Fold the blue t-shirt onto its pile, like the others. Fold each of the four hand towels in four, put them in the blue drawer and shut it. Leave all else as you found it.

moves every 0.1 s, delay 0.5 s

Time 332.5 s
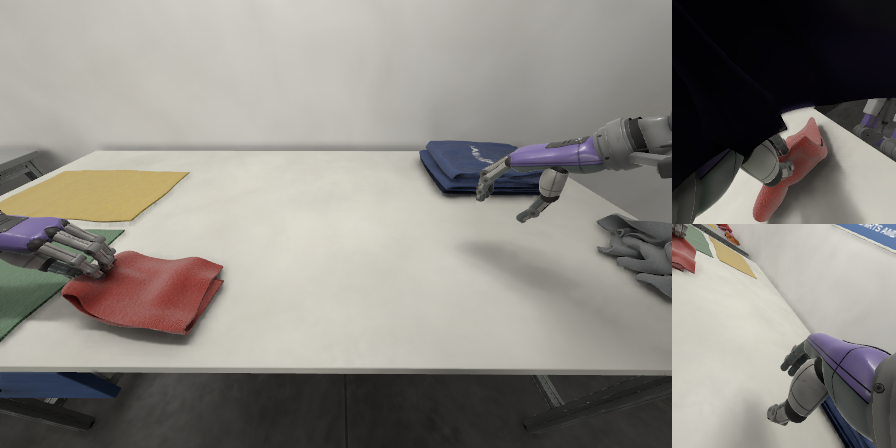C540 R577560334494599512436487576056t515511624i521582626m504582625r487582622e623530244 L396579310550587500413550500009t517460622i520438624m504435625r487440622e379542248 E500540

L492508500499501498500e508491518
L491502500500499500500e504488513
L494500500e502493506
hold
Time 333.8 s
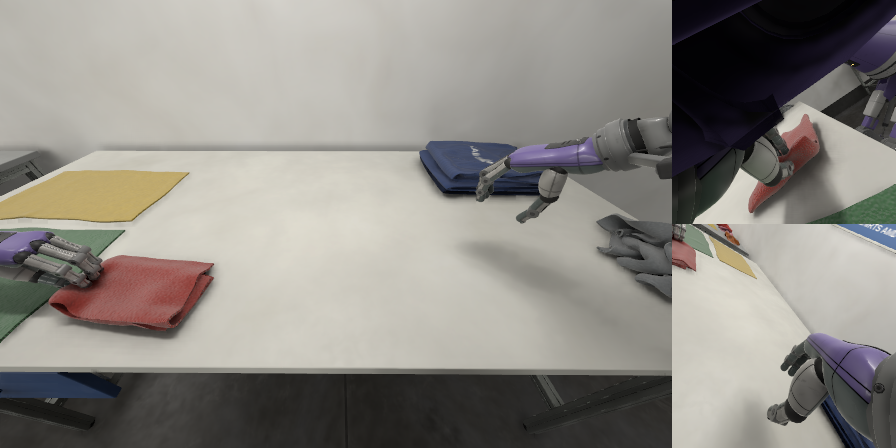C540 R577560334494599512436487576056t515511624i521582626m504582625r487582622e623530244 L388584310554584500416554500009t517460622i520438624m504435625r487440622e385542259 E500540

L498499500500500501500t498509501i500496500m500499500r500495500
L499500500500500502500t499511501i500492500m500495500r500492500
L498499500t500504500i500498500m500498500r500496500
L497496500500500502500t500508500i500492500m500493500r500491500e499501499
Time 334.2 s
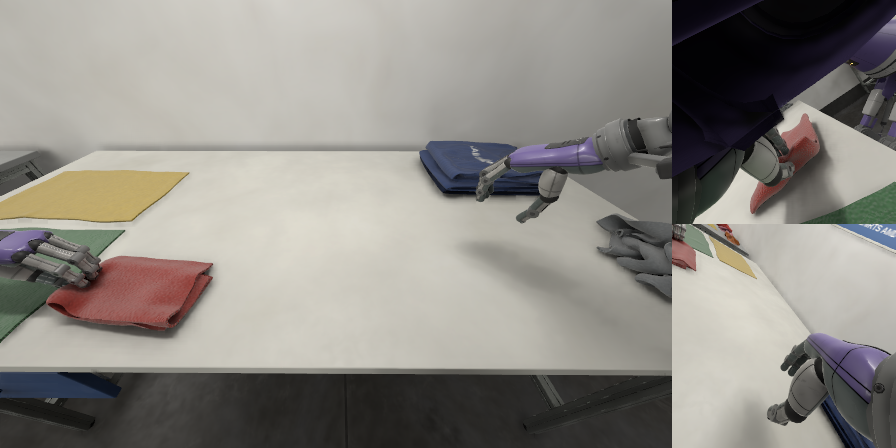C540 R577560334494599512436487576056t515511624i521582626m504582625r487582622e623530244 L387584310552585500415552500012t517463623i521438625m504435625r487440622e384541259 E500540

L496494500501500503500t500502500i500498500m500498500r500498500
L496493500500500503500t500506500i500493500m500494500r500494500
L496492500500500503500t500502500i500498500m500498500r500498500
L496493500500500503500t500506500i500495500m500494500r500494500
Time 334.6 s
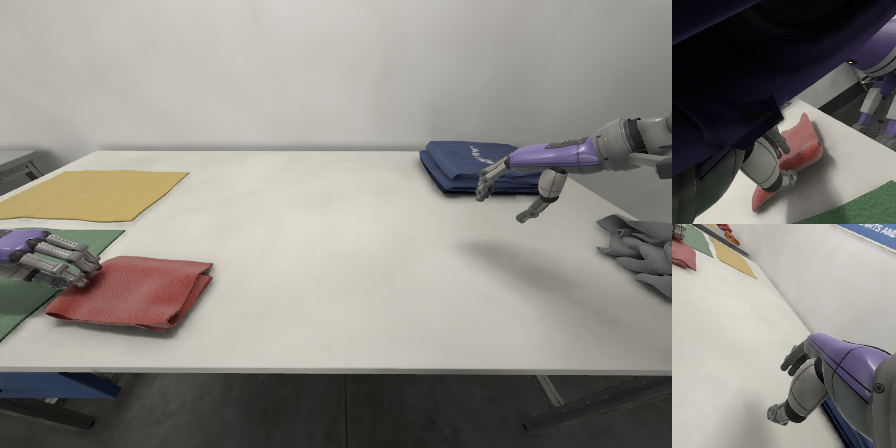C540 R577560334494599512436487576056t515511624i521582626m504582625r487582622e623530244 L386584310551586500414551500027t515474624i521432625m504432625r487432622e384541259 E500540

L496492500500500503500i500497500
L501490501500499504500
L506486502500497505500
L508484501499496505500
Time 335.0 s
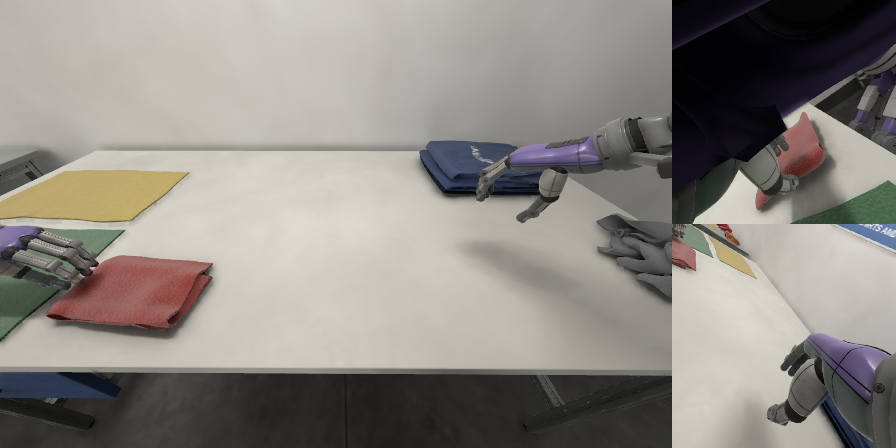C540 R577560334494599512436487576056t515511624i521582626m504582625r487582622e623530244 L384581310547588500412547500041t515481624i521425625m504425625r487425622e384539258 E500540

L508484502500496505500
L507485502500496505500
L507485502500496505500
L508484502500497505500
